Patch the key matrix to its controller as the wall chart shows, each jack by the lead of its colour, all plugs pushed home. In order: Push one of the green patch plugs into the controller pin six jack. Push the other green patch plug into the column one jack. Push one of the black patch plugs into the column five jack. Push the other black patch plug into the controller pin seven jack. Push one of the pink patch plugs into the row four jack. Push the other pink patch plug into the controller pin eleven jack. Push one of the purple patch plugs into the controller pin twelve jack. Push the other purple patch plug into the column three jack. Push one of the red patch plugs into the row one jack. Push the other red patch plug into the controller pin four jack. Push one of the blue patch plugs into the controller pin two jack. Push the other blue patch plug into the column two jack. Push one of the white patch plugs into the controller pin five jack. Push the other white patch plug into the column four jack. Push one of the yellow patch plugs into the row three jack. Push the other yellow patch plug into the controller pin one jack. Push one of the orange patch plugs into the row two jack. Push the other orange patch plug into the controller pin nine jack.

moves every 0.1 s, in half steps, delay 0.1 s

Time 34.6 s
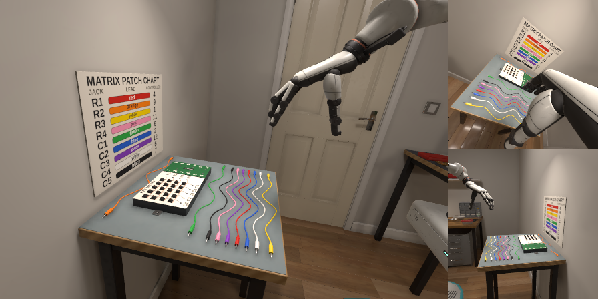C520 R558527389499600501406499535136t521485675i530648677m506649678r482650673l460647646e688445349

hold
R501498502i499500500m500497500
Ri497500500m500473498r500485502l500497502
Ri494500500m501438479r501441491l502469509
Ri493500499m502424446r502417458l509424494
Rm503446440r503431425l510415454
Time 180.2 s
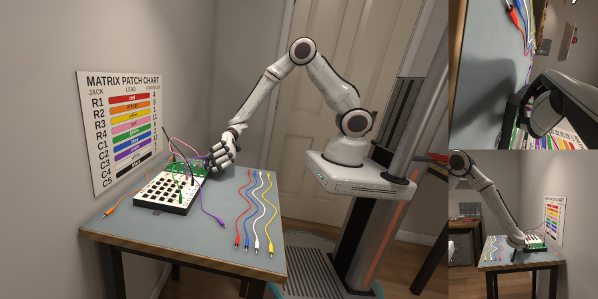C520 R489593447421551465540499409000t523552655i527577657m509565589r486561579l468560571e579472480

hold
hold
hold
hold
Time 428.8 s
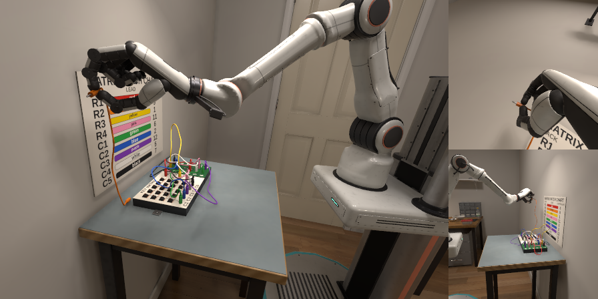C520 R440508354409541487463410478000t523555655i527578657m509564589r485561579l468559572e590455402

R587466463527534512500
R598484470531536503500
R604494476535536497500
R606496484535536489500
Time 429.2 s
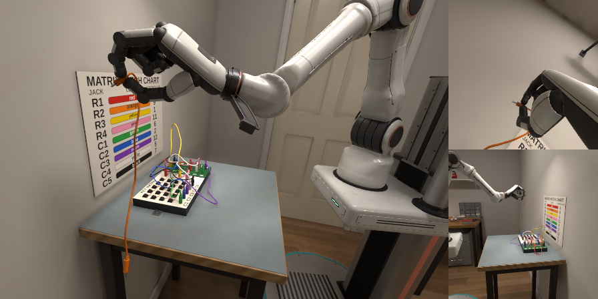C520 R458505350409538517459414469000t523554655i527578657m509564589r485561579l468559572e604450399

R605496496537536484500
R604498506536534478500
R603500511535532469500
R601498517534532463500
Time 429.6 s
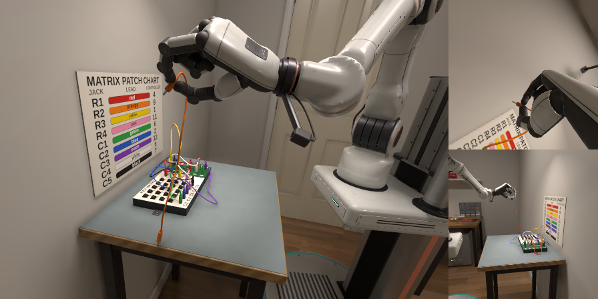C520 R485505354427543552434435461000t523554655i527578657m509564589r485561579l468559572e617447401

R597498522532530455500t508525485
R582496528526526444500
R565494535519524436500
R559496545518520437500
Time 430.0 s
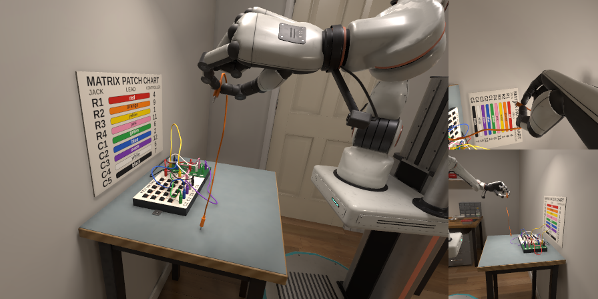C520 R503506362458555572409475467000t524554655i527578657m509564589r485561579l468559572e623445405

R556498560517516445500
R556496579513512458500
R552496590
R545498596502504495500
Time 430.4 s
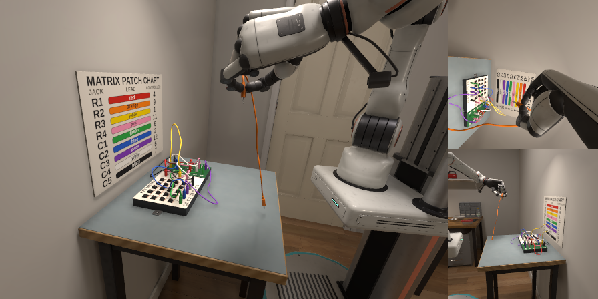C520 R516506379476557578404499471000t524554655i527578657m509564589r485561579l468559572e629444413

R535498600
R520500601
R505502603
R491504599
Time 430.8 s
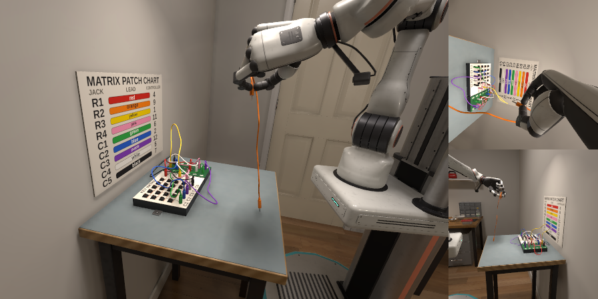C520 R519507401477557579404500472000t524554655i527578657m509564589r485561579l468559572e643446425

R484504587
R482504570
R487502546
R492500527
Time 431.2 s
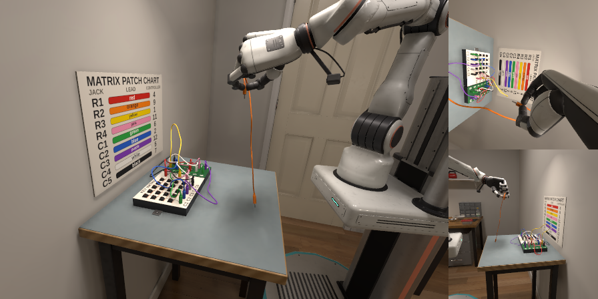C520 R516508414478557579404500473000t524554655i527578657m509564589r485561579l468559572e649447425

hold
Rt507524486i504479486
Rt507520489i503483489m500500498r500501498l501501499
Rt506516491i502487492m500501497r500501497l500501498
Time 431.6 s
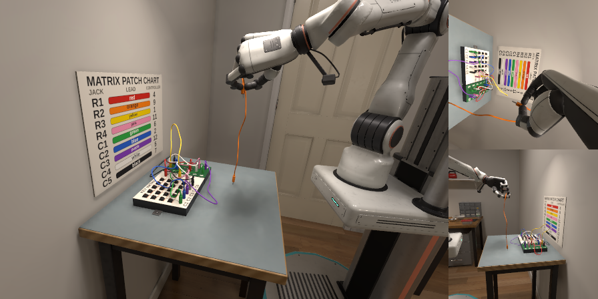C520 R515508415477557579404500473000t526554655i527578657m509564588r486562578l468560571e649447425

Rt505512493i501490494m500501498r500501498l500501499
Rr499500500
R498502501m500499501r500500501l501500501
hold
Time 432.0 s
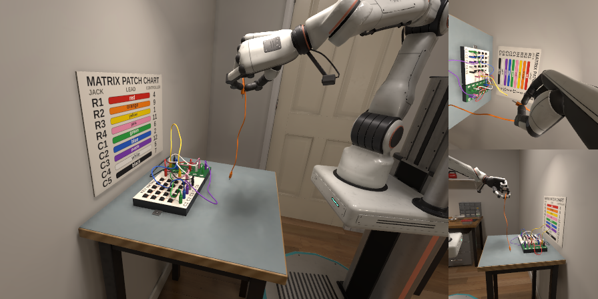C520 R515508415477557579404500473000t528554655i526578657m509565587r485562578l468560571e649447425

hold
R499498503
hold
hold
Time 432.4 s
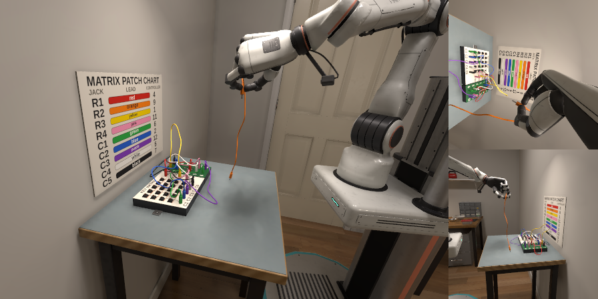C520 R515508415477557579404500473000t528554655i526578657m509564588r486562578l468560571e649447425

hold
R492506502504498503500
R482516505507496505500
R467532507512492509500t501514492i502489494m500500501r500499501l501499501
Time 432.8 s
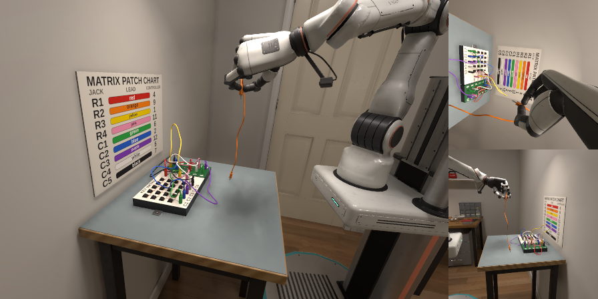C520 R513509415476554580404499471000t528554655i526578657m509564588r486562578l468560571e648447424

R455544509518486513500
R445554512519480514500t501516491i502487493
R440560515517476514500t502519489i503485491
R442558514511474512500t502521488i504482490
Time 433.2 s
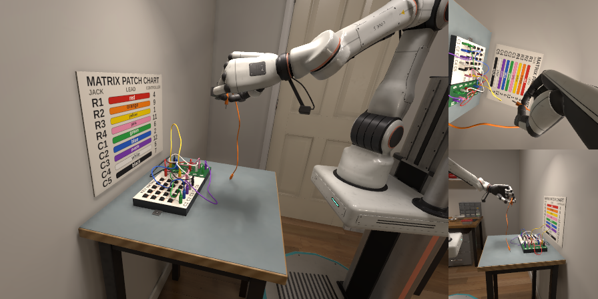C520 R500519418461540583409495460000t528554655i526578657m509564588r486561580l469559572e639445419

R446552514508472510500t502523486i504480488
R452546513503470505500t503525484i505478486
R457542513500472504500
R461538513497474504500
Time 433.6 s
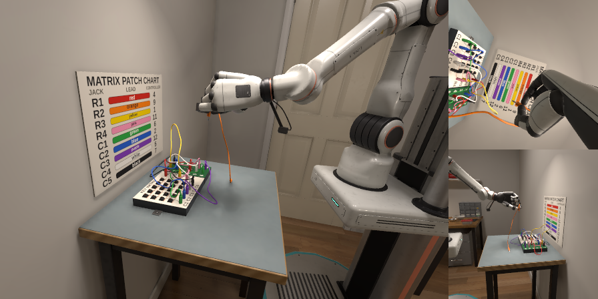C520 R486530420442535574420492441000t528554655i526578657m509564588r486561580l469559572e631444415

R464536513497474502500t502525484
R466530512497474499500
R466530512496474497500
R466528512495474498500
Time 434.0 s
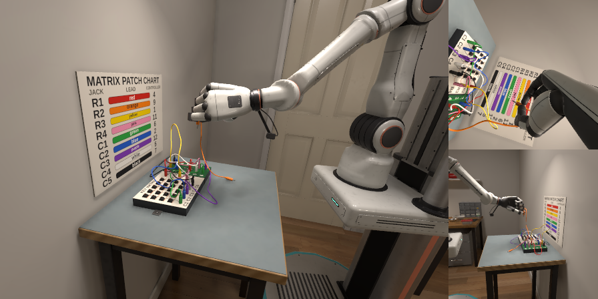C520 R479537422431536563431492428000t528554655i526578657m509564588r486561580l469559572e623445414

R468528513495474498500
R468528513495474496500
R466528512497472495500
R464530513497470495500
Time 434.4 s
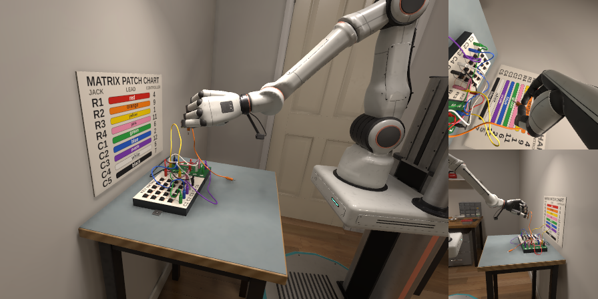C520 R469544423420540545448492415000t528554655i526578657m509564588r486561580l469559572e613446416

R462532514498468492500
R459536513498466492500
R459538513500466491500
R464542513500468491500
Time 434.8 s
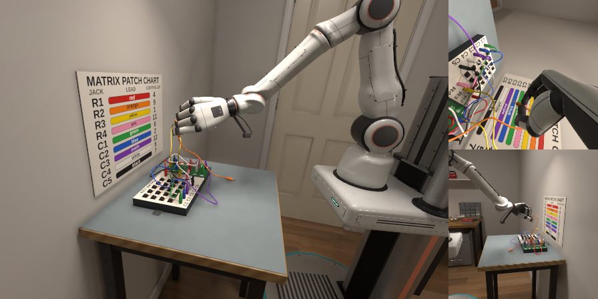C520 R461552425415545527468495406000t528554655i526578657m509564588r486561580l469559572e598451422

R472546511501476493500
R482550508502484495500
R492546502
R501540502500498500500t501524485i504480487
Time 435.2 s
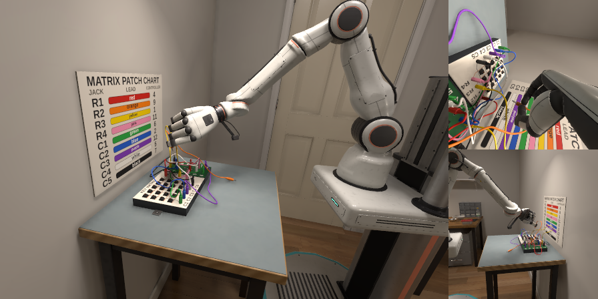C520 R456564426414549516480497402000t528554655i526578657m509564588r486561580l469559572e587457428

R503528501t500520488i503483490m500501499r499501498l500501499
R503516501t499515491i502487493m500501498r499501497l500501498
R502506499t499512493i500490494r499501498l500501499
R502500499m500499500
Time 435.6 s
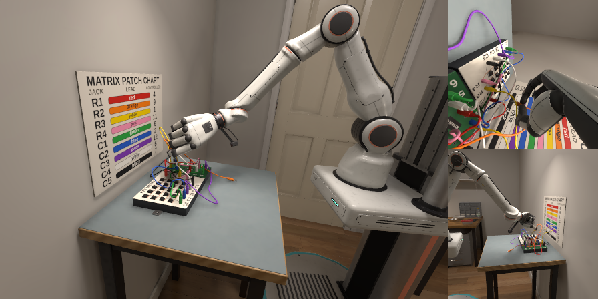C520 R456568426414549516480497402000t525555655i526579657m509565587r485562577l468560570e584459428

Rt501512494i502488493m500499501r500500501l501499501
hold
hold
hold
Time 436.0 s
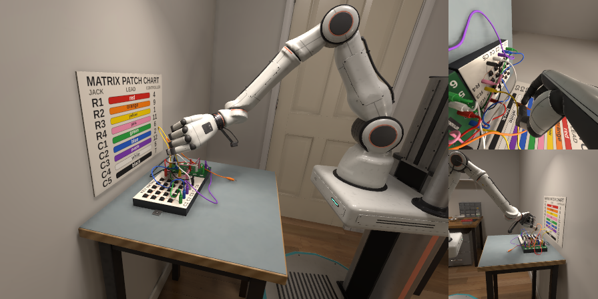C520 R456568426414549516480497402000t525554655i526579657m509564588r485562579l468559571e584459428

hold
R504496500
hold
hold
